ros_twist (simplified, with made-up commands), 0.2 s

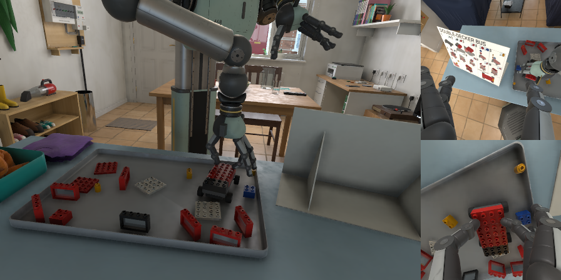R 472 -225 73, 1 1 -100, 84 55 1, 37, tips 0 -29 144, 23 78 145, 0 26 145, -23 78 145. L 494 -14 394, 62 -17 -77, -50 -84 -22, 126, tips 0 76 145, 23 -103 129, 0 -74 147, -23 -103 129. Base. Camera 984 -638 410, -76 52 -38, 54 84 6

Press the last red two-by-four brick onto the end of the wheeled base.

right_twist: {linear: {x: -0.001, y: 0.003, z: 0.010}, angular: {x: 0.00, y: 0.00, z: 0.00}}
right_gripper: {position: 0.022}
right_thumb: {thumb_x: 0.000, thumb_y: 0.000, thumb_z: 0.000}
right_index: {index_x: 0.000, index_y: 0.000, index_z: 0.000}
right_middle: {middle_x: 0.000, middle_y: 0.000, middle_z: 0.000}
right_ring: {ring_x: 0.000, ring_y: 0.000, ring_z: 0.000}
left_twist: {linear: {x: 0.000, y: 0.000, z: 0.000}, angular: {x: 0.00, y: 0.00, z: 0.00}}
left_gripper: {position: 0.126}
left_thumb: {thumb_x: 0.000, thumb_y: 0.000, thumb_z: 0.000}
left_index: {index_x: 0.000, index_y: 0.000, index_z: 0.000}
left_middle: {middle_x: 0.000, middle_y: 0.000, middle_z: 0.000}
left_ring: {ring_x: 0.000, ring_y: 0.000, ring_z: 0.000}
cmd_vel: {linear: {x: 0.000, y: 0.000}, angular: {z: 0.00}}
